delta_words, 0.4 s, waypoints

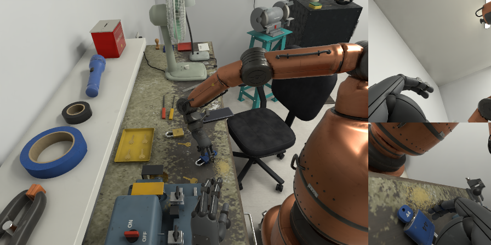R 40 745 642, 0 100 -9, 48 -8 -87, 66, tips 3 3 103, 18 83 105, 4 81 105, -8 34 56. L 45 431 260, 37 8 93, 28 94 -19, 62, tips 12 -2 105, 20 -77 106, 5 -77 106, -9 -33 56. Camera 768, -4 66 75, 100 7 0

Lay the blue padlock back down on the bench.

R up 57 close 1t500500500i500498500m500500500r500500500 L right 0 open 1t500500500i500500500m500500500r500500499
